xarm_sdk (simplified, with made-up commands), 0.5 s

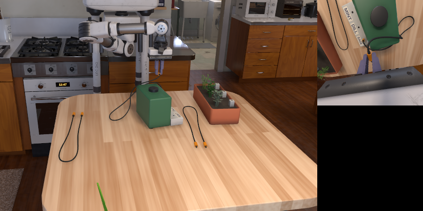R 616 143 217, -4 -1 -100, 7 -100 1, 12. Base. Camera 2189 -178 737, -90 19 -40, 19 98 4
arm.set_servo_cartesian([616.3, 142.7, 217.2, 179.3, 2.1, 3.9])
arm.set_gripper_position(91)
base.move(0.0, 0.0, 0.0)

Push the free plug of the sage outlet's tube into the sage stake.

arm.set_servo_cartesian([643.6, 262.8, 240.0, 179.4, -13.0, -6.4])
arm.set_gripper_position(10)
